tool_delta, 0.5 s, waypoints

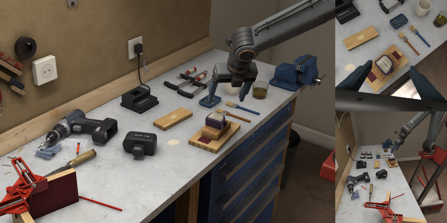R 212 694 1318, -7 88 47, 99 1 13, 98. Camera 863, 1 50 87, 100 -2 0

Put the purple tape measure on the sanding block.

R498510485499500501500
